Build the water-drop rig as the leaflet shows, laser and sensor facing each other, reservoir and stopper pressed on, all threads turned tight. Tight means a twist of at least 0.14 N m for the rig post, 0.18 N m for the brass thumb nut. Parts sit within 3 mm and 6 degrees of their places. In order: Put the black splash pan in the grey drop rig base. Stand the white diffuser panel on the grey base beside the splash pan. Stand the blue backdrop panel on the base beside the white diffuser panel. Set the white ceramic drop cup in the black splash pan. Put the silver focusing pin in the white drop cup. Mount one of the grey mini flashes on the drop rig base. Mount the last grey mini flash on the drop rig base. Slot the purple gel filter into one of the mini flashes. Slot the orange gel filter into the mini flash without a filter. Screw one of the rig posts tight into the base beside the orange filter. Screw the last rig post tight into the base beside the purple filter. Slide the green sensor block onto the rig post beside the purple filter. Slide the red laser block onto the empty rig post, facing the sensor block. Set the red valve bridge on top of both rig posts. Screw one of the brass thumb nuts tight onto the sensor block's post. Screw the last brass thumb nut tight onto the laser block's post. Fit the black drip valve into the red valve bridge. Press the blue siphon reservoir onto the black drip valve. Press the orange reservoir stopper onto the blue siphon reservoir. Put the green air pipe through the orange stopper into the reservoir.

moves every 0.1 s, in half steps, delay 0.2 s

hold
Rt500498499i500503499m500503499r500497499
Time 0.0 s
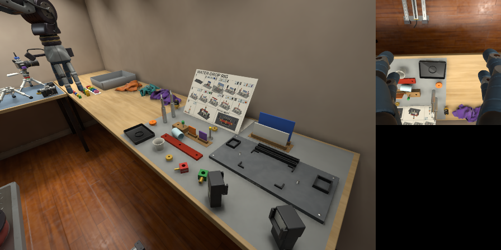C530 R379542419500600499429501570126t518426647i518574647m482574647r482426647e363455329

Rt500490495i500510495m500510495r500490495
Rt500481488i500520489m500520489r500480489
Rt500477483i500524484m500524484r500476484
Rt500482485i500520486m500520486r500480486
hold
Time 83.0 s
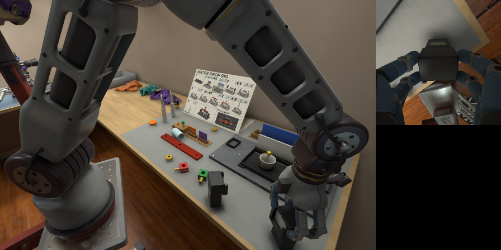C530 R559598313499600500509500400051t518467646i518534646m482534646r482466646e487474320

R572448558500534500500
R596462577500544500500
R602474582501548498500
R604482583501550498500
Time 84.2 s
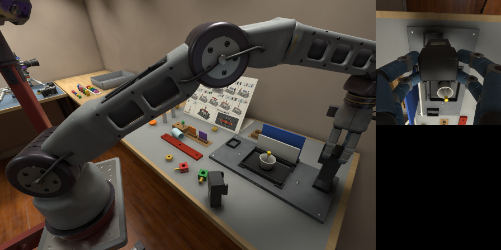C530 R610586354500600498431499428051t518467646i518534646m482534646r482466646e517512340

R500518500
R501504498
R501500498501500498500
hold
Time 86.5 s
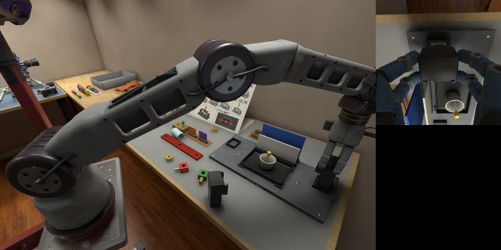C530 R611596354501600499430500429055t518465646i518536647m482536647r482465647e518515340

Ri500500499m500500499r500500499
Rt500497500i500502500m500502500r500498500
Rt500493500i500507500m500507500r500493500
Rt500492500i500507500m500507500r500492500
Rt500495500i500505500m500505500r500495500
R500496500t500499500
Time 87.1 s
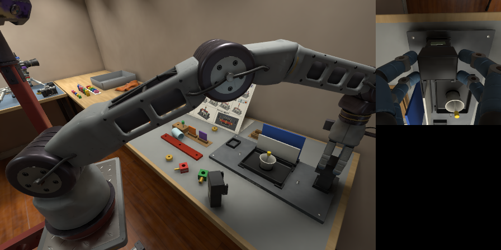C530 R611596354501600499430500429064t518460646i518540647m482540647r482460647e518515340

R500474500
R496450500500496500500t500499500i500501500m500501500r500499500
R477440497500472500500
R455446496497444501500
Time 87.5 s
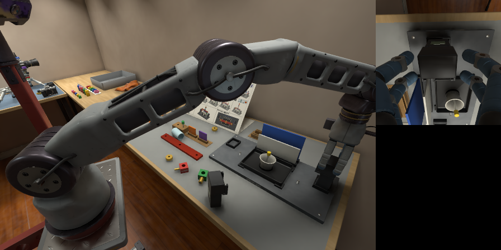C530 R611592354501600499430500428070t518457646i518543647m482543647r482457646e517513340

R435464492497420501500
R423488493499406502500
R418498490499398502500
R418500490497396501500
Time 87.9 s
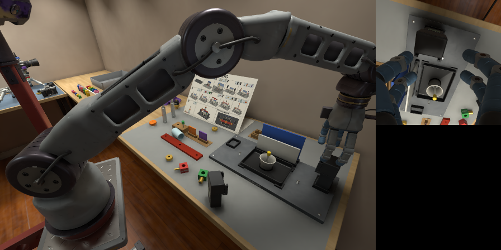C530 R600583353501600499468499405072t518456646i518544647m482543647r482456646e507496339

R418500490497398501500
R418502490499398502500
R418500490499398502500
R418500490499396502500
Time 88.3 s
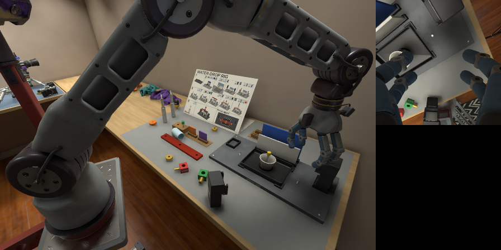C530 R583583351501600499540498408072t518456646i518544647m482543647r482456646e495481337

R420500491499396502500
R420502491499398502500
R417500492497398501500
R417500492497396501500
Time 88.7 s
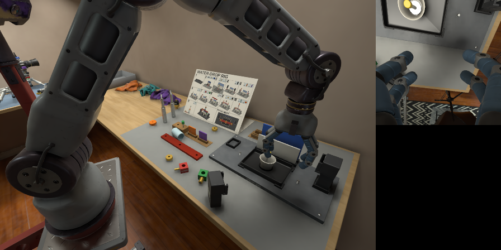C530 R566583349501600500592499461072t518456646i518544647m482543647r482456646e483471336

R420500491499396502500
R420500489499398502500
R418500490499398502500
R417500492497396501500
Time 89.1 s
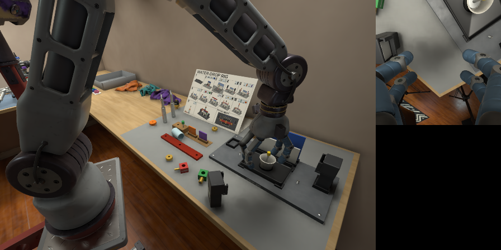C530 R548583347501600500594499534072t518456646i518544647m482543647r482456646e470464334

R420500491497396501500
R418502490499398502500
R420508491499398502500
R424516491499406502500
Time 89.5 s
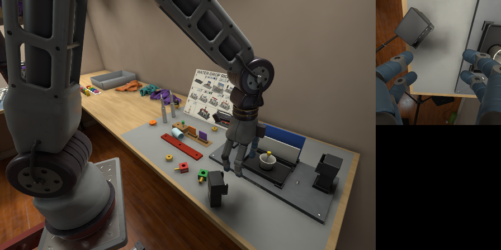C530 R531583345501600500546500589072t518456646i518544647m482543647r482456646e458458332

R451530496499438502500
R479542498500472500500
R496534500500492500500
R500514500500498500500
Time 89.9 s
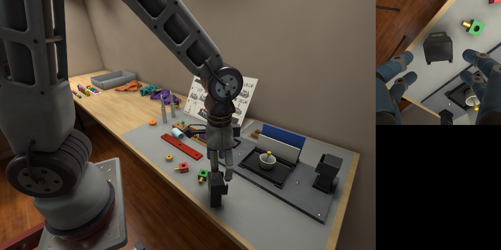C530 R518588344500600500492500600072t518456646i518544647m482543647r482456646e454457332

hold
hold
R500500500
hold
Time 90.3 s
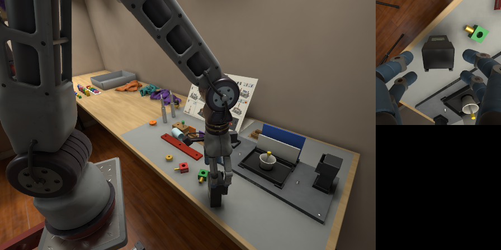C530 R518591344500600500490500600072t518456646i518544647m482543647r482456646e455457332

R500502500
R500516500
R500530500
R500538500499498502500
R497534501t500502500i500498500m500498500r500502500
R499524502t500506500i500495500m500495500r500505500
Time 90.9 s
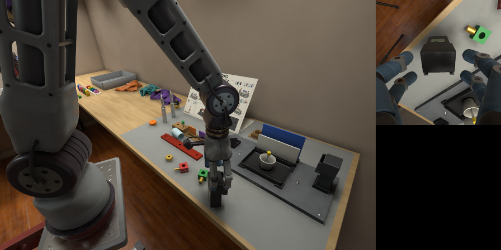C530 R518596344500600500490500600072t518456646i518544647m482543647r482456646e460459333

R500512500t500509500i500491500m500491500r500509500
Rt500511500i500489500m500489500r500511500
Rt500504500i500494500m500494500r500506500
Rt500512497i500482496m500482496r500518496
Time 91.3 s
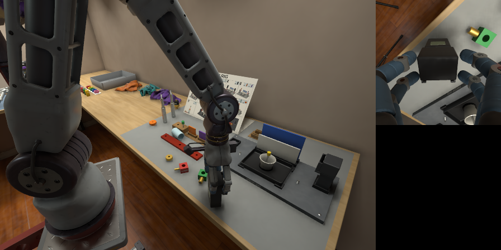C530 R518600344500600500490500599057t518464646i518536647m482536647r482464647e463460334

Rt500523494i500467490m500468490r500533490
Rt500529490i500459484m500459484r500541484
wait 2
R500470500r500539485
R503444508500502500500t500527491
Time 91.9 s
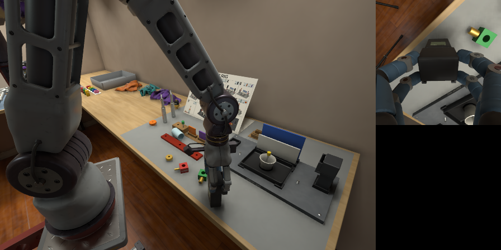C530 R518600344500600500490500599051t518467646i518534646m482534646r482467646e463460334

R517436542500514500500
R535446582500528500500
R545462607500538500500
R549476616502542501500
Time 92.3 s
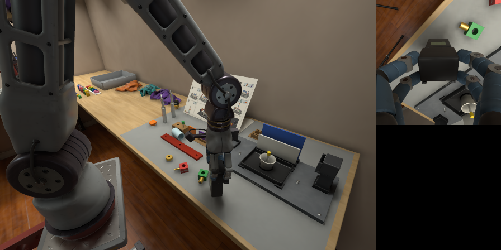C530 R521588352500600499500501600051t518467646i518534646m482534646r482467646e457458335

R552486620502542501500
R552486620503542499500
R552486620503542499500
R551486617503542499500
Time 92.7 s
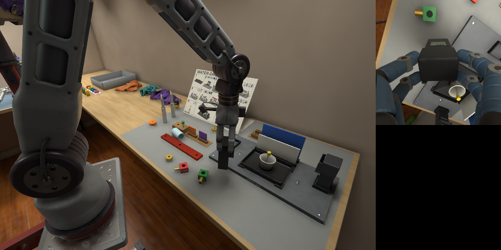C530 R532584377499600499530501595051t518467646i518534646m482534646r482467646e465463346

R550486619500542500500
R551488617500542500500
R547504611503540499500
R541522597503536499500
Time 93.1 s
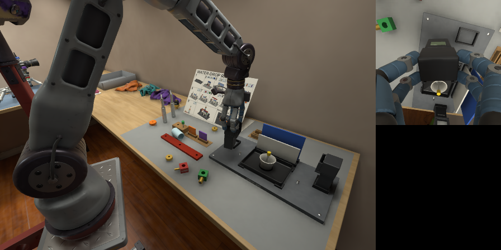C530 R543582402499600499557501582051t518467646i518534646m482534646r482467646e474471359

R526542560502522501500
R512548521
R500532500
R499514497501500498500
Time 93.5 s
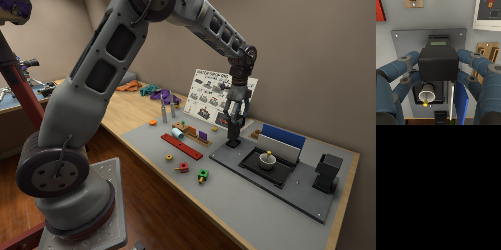C530 R549589416499600500571501571051t518467646i518534646m482534646r482467646e481480368

hold
hold
hold
hold
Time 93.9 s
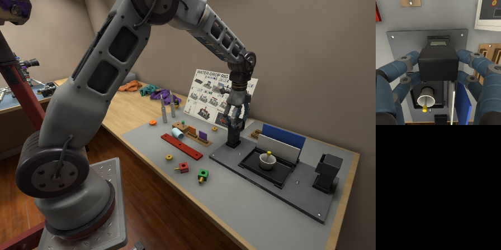C530 R549591415500600500571500571051t518467646i518534646m482534646r482467646e482481368

hold
R500502500
R503506499
R503510499
R500510500
R500510500
R500510500
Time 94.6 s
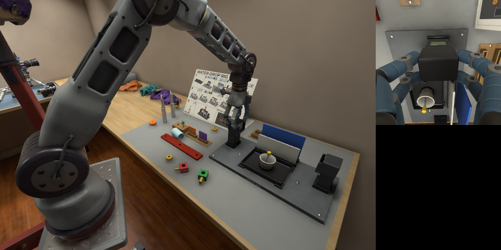C530 R549593415500600500571500571051t518467646i518534646m482534646r482467646e482481368

R500512500
R500512500
R500508500
R500504500
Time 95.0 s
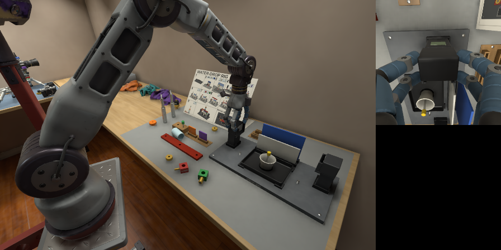C530 R549595415500600500570500571051t518467646i518534646m482534646r482467646e483482369

hold
hold
hold
hold
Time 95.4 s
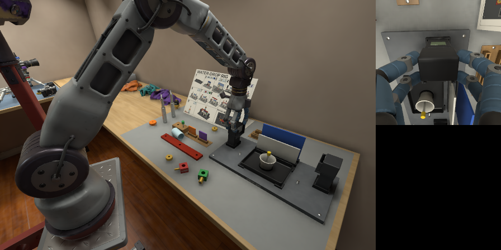C530 R549596415500600500570500571051t518467646i518534646m482534646r482467646e483483369

hold
hold
R498500499
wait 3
Rt500517496i500474493m500474493r500525493
Rt500503500i500495500m500495500r500505500
Rt500499500i500501500m500501500r500499500
hold
Rt500499500
Ri500500499m500500499r500499500
Rt500496500i500503500m500503500r500496500
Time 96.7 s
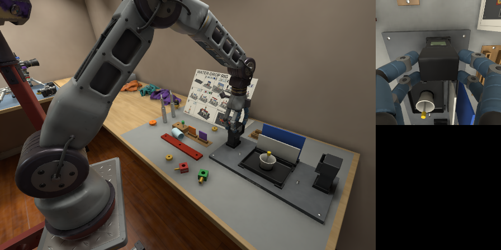C530 R549596415500600500570500571057t518464646i518537646m482537646r482464646e483482369

Rt500492500i500507500m500507500r500492500
Ri500507500
Rt500496500i500504500r500496500
R500496500m500501500
R500474500
R495452502t501502500i500498500m500498500r500502500
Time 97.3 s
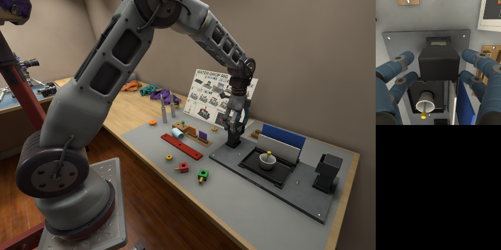C530 R549596415500600500570500571070t518457646i518543646m482543646r482457646e483482369

R467442513t501506500i500494500m500494500r500506500
R434446525t500509500i500491500m500491500r500509500
R406464536t500511500i500489500m500489500r500511500
R393488540t500511500i500488500m500488500r500512500
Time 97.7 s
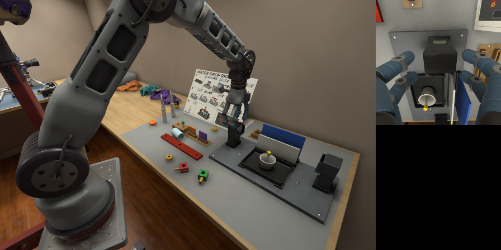C530 R544587417500600500571500571064t519460646i518540646m482540646r482460646e476476367

R390516541t500511500i500488500m500488500r500512500
R398540538t500511500i500488500m500488500r500511500
R422572530t500511500i500488500m500489500r500511500
R448592519t500502500i500498500m500498500r500501500
